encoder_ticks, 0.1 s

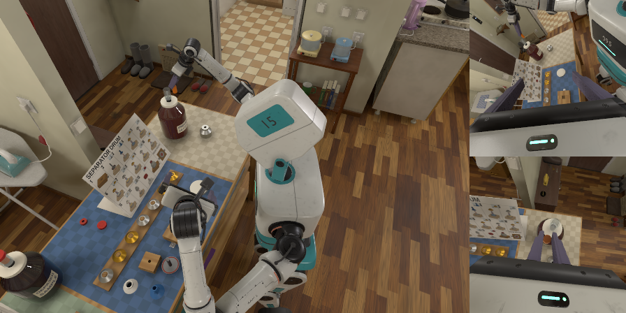R joints 88 62 -37 71 -123 107 14, 545 -575 382, 48 -18 -86, -34 -94 0, 21. L joints 96 46 -34 106 -58 93 -32, 355 98 516, 15 -78 -61, -89 17 -43, 128. Torso joints 397. Camera 197 592 1269, 3 -63 -77, -100 -4 0
3046,2749,1623,2859,649,3262,2203,21,3145,2571,1665,3250,1393,3102,1679,128,397

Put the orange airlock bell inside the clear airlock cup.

3076,2717,1605,2779,619,3237,2161,13,3144,2570,1665,3249,1392,3102,1678,128,397
